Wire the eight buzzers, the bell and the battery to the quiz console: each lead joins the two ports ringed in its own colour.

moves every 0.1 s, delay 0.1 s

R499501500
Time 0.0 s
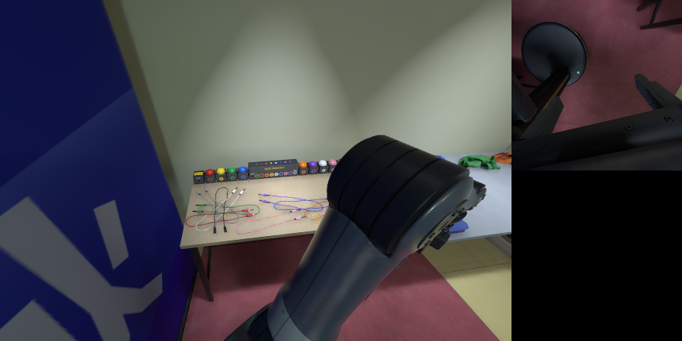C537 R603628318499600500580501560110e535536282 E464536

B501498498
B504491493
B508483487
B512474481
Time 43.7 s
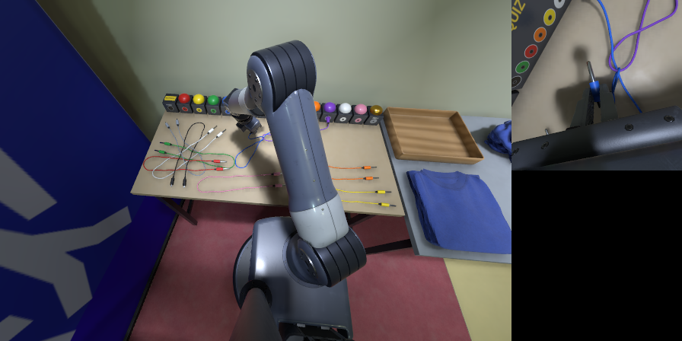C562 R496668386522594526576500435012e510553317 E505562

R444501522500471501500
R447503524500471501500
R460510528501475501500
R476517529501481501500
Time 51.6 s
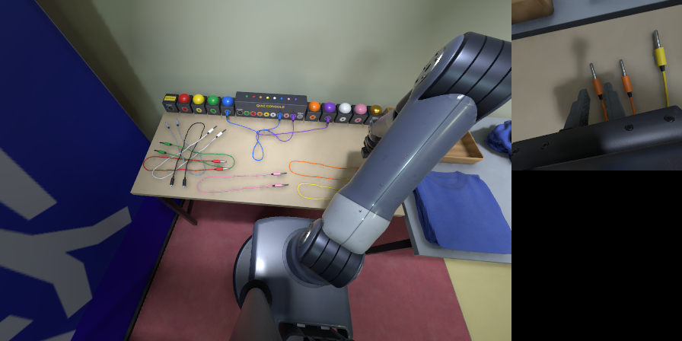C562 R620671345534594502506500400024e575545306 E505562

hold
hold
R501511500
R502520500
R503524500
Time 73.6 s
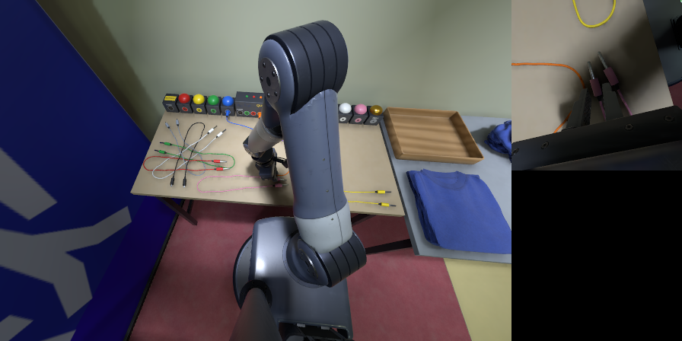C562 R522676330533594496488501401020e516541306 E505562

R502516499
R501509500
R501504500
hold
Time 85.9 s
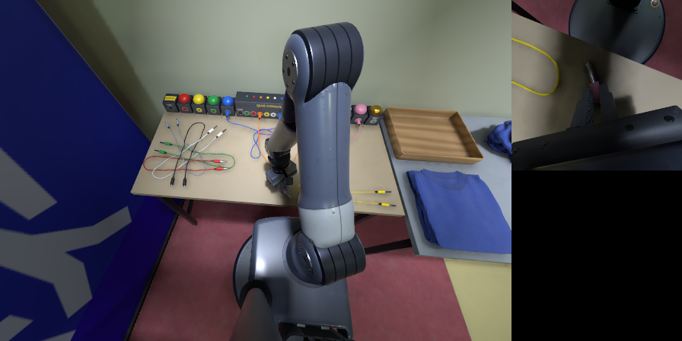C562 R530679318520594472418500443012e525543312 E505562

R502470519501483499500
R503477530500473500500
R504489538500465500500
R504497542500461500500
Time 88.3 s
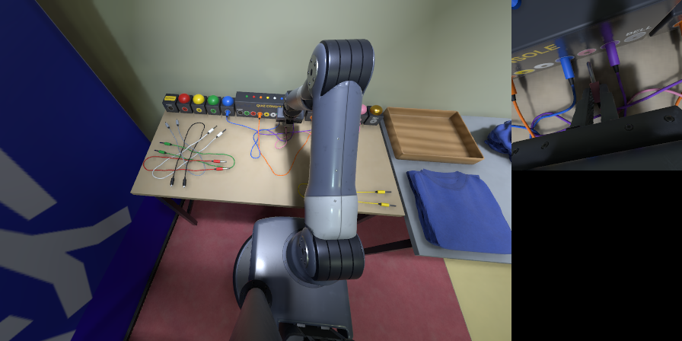C562 R537675401502594534600501493012e538556327 E505562

hold
R500500499
R500499499
hold
R500500498
hold
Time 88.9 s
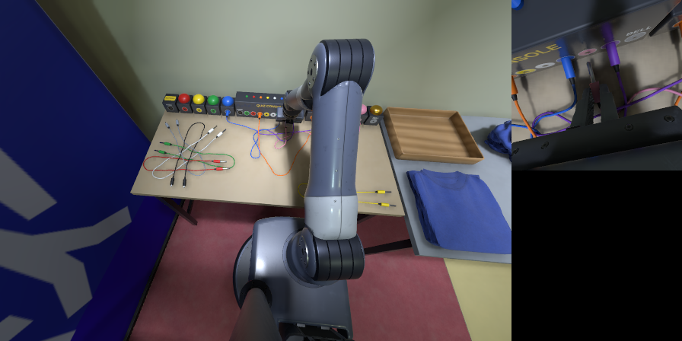C562 R537675400502594534600501493012e538555326 E505562

hold
R502501503
R504501507
R503501509
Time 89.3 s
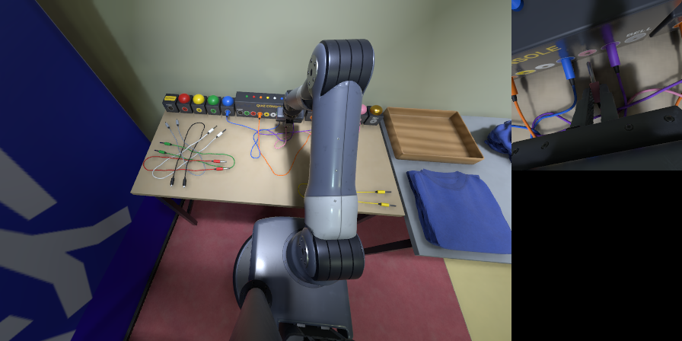C562 R537675401502594534600501493012e538556327 E505562

R502501510500499500500
R501501511
R501500512
R501499513501500500500
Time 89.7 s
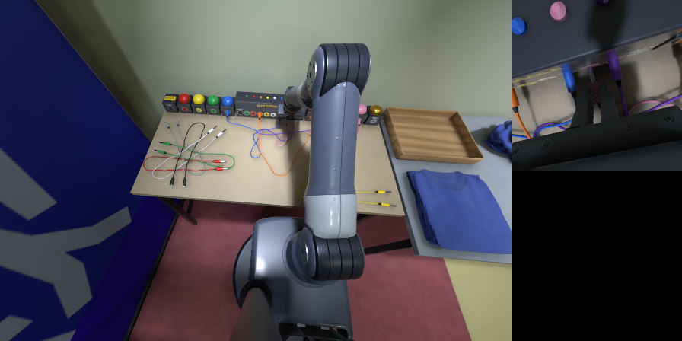C562 R538675406501594533600501494012e539558329 E505562

R501499513502500500500
R501499513
R501499513
R501499513
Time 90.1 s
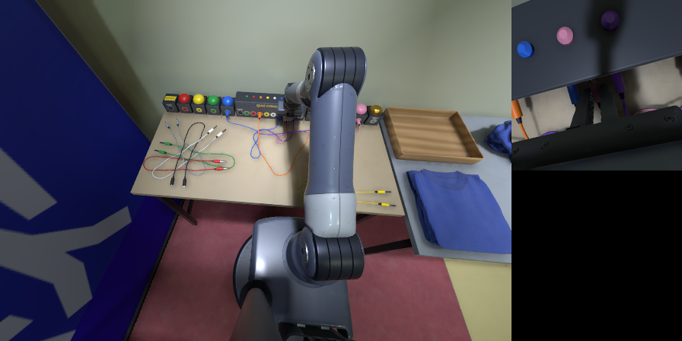C562 R538675411502594533600500494012e539561331 E505562

R501499511503500500500
R501499511
hold
hold
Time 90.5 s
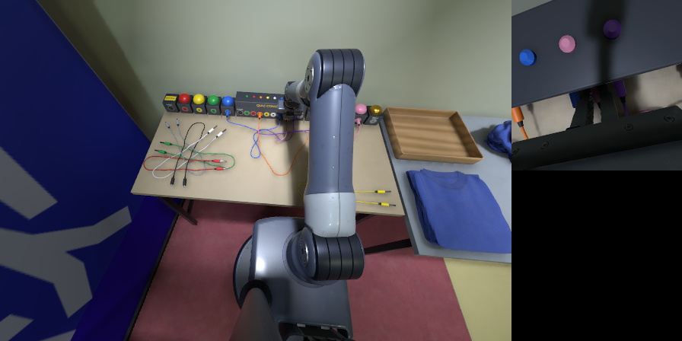C562 R539675412502594533600500494012e539562332 E505562

R500499505502500500500
R500499500500500500510
R500499499500500500509
hold
hold
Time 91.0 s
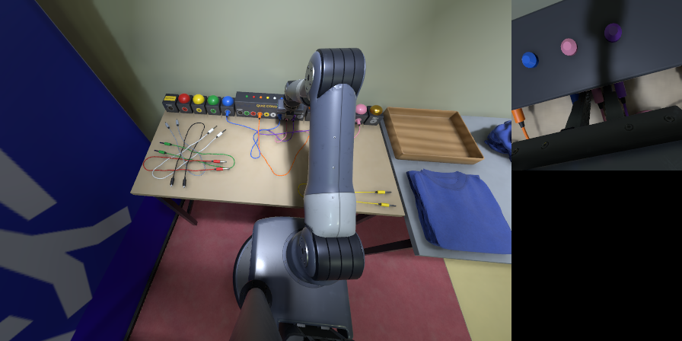C563 R539675411502595532600500493021e539562331 E505562

hold
hold
hold
hold
R501501499
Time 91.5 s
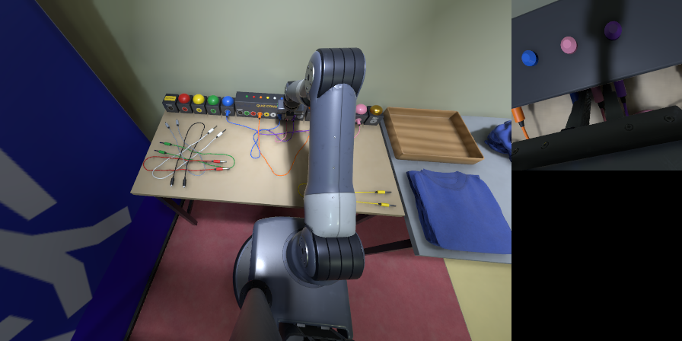C562 R538675411502594533600500493021e539562331 E505562

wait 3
R500494496
R499486492500498500500
R495477483500493500500
R491474475500485500500
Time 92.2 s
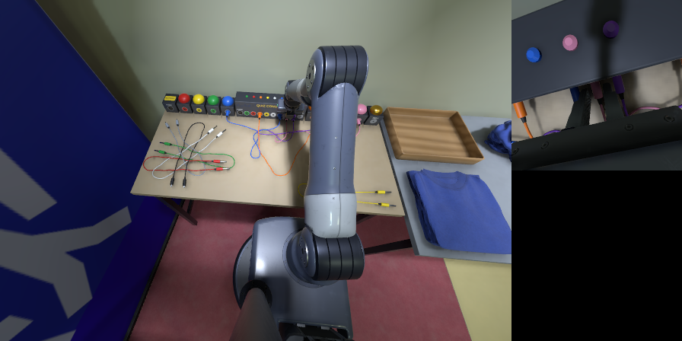C563 R538672410501594533600500494021e539559329 E505562

R484480467500474500500
R479491463500466500500
R476496461500462500500
R476496460500460500503
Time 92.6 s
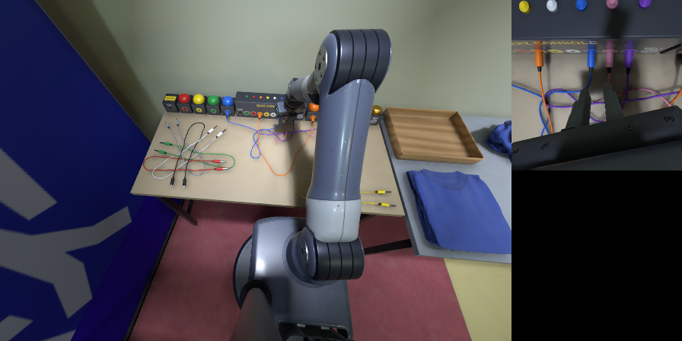C562 R531664395488594531593500536021e539546318 E505562

R476496460500459500500
R476496460500459500500
R476497460500460500500
R476497460500459500500
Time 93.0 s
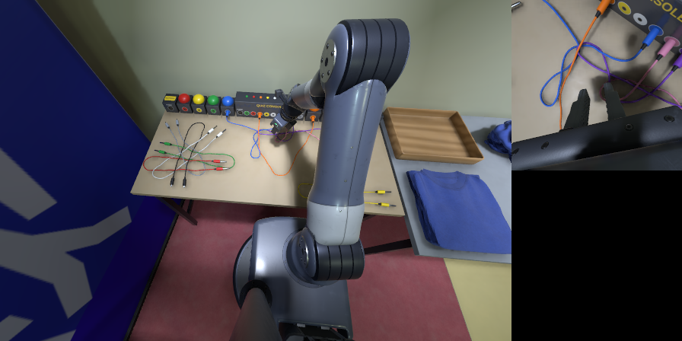C562 R521662380474594520562500578024e539542314 E505562

R476496460500459500500
R476496459500460501500
R476497459499459501500
R476497459499459500500
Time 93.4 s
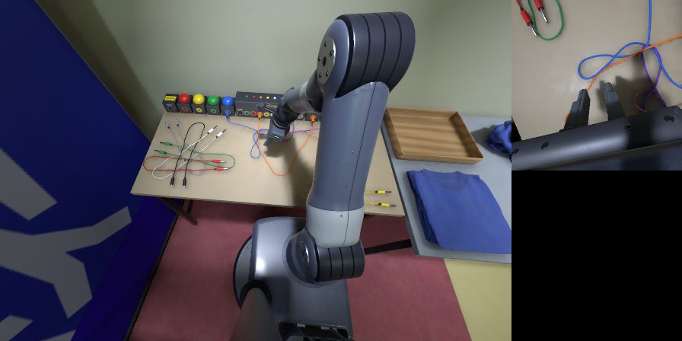C562 R511660362467594502506500600024e536539309 E505562

R476496459500459500500
R476496459500460500500
R477497460500461500500
R479497464500464500500
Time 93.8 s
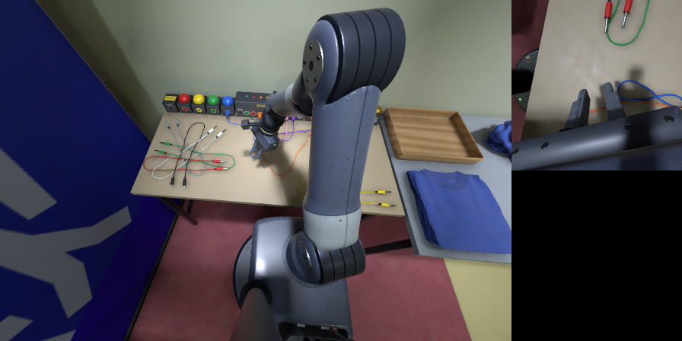C562 R500658345472594482447501585024e529537305 E505562

R484497473500472500500
R490499482499482501500
R496500490499491501500
hold
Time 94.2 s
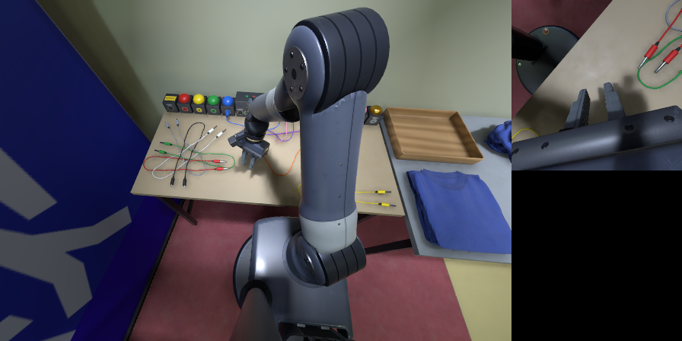C562 R493657333482594471416501555024e523536301 E505562

hold
hold
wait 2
R500501500
hold
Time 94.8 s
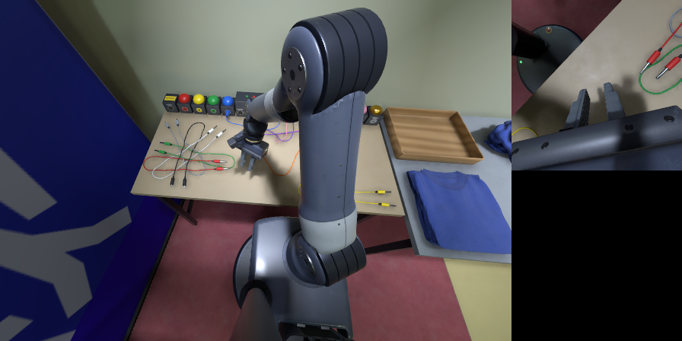C562 R492657332482594471415500553024e523536301 E505562

R501501500
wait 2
B500501500
B500507500
B500518500
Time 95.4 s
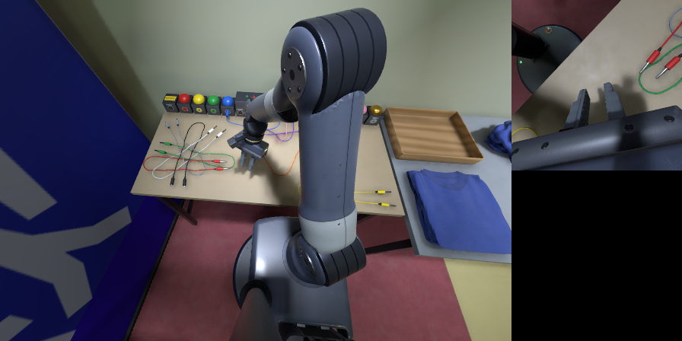C562 R492657332482594471415500553024e523536301 E505562

B500531500
B501542500
B501551499
R499501500 B501557499
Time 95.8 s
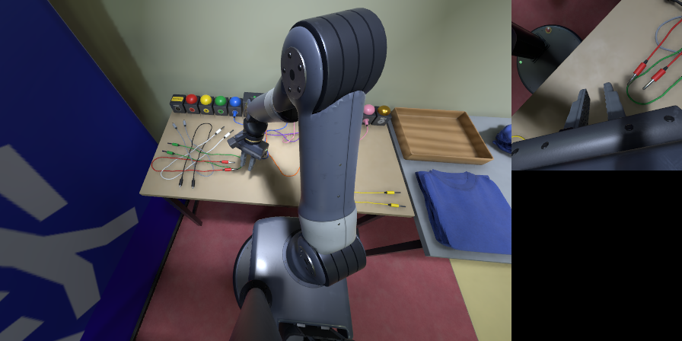C562 R492657332482594471415500553024e522536301 E505562

B501562500
B501564500
B501561499
B501558499
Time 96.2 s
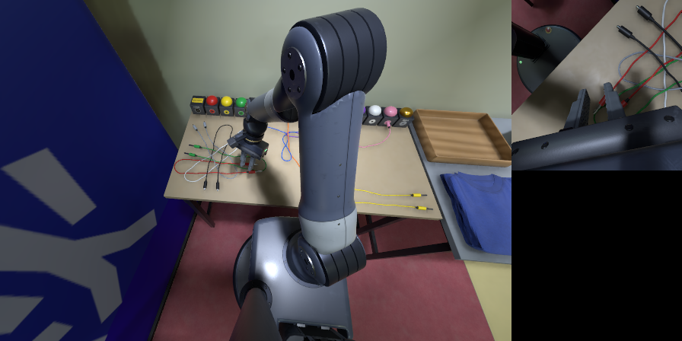C562 R492657332482594471415501553024e523536301 E505562

B500552500
B500543500
B500532500
B501520500
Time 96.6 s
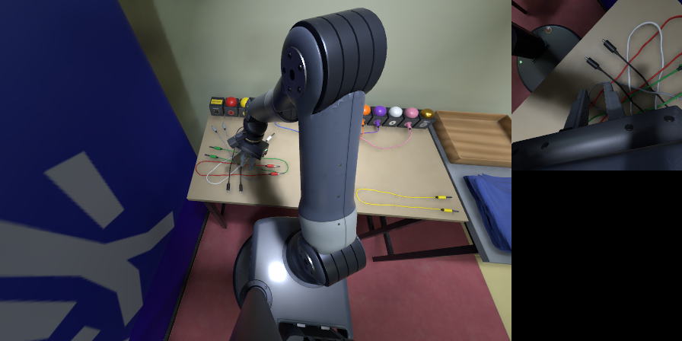C562 R493657332482594471415501553024e523536301 E505562

hold
hold
hold
hold
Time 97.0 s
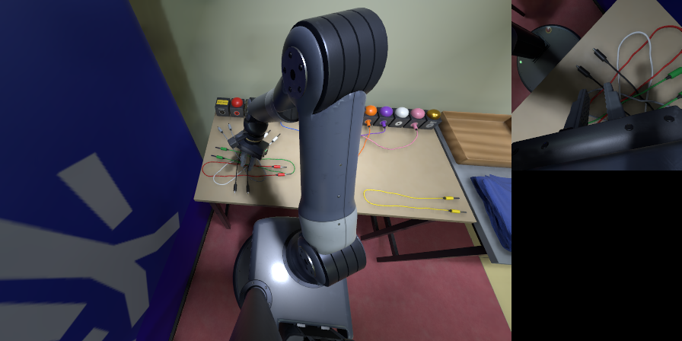C562 R493657332482594471415500553024e523536301 E505562

hold
hold
hold
R501505496500495500500
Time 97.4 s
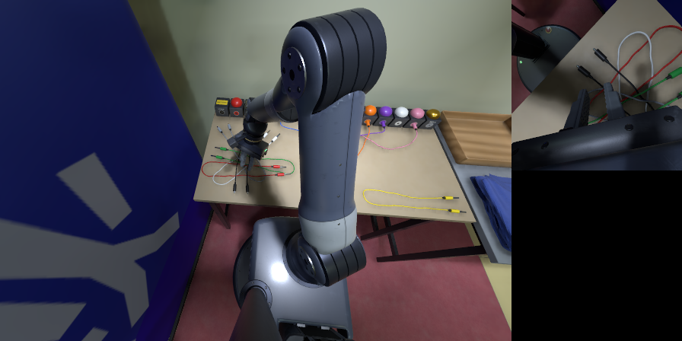C562 R492657332482594471415501553024e523536301 E505562

R501510492500488500500
R501517487500478500500
R501521483500471500500
R500523482500469500500
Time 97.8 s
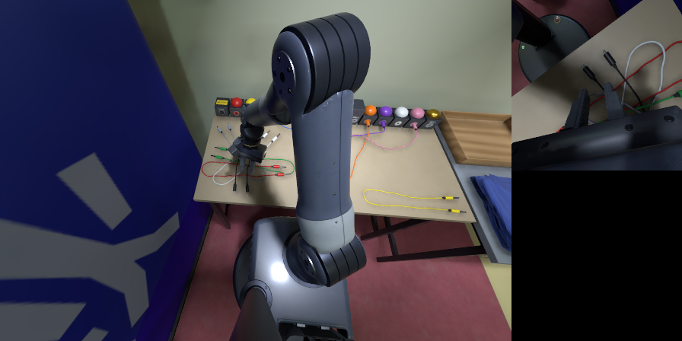C562 R492662328490594467405501531024e520538303 E505562

R500521484500472500500
R501515488500480500500
R501509493501488500500
R501505496501494500500
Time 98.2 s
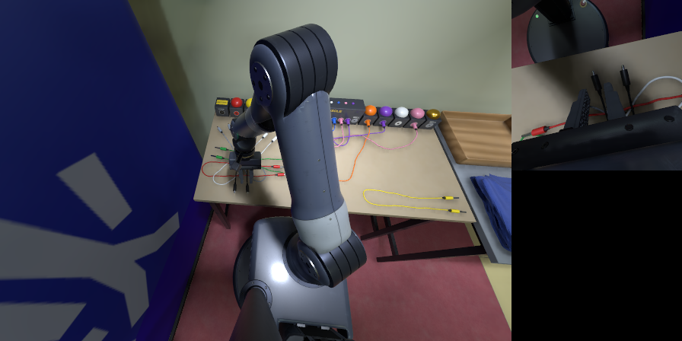C562 R493669322502594465400501496024e513542306 E505562

hold
hold
hold
R501510497
R502520494500499500500
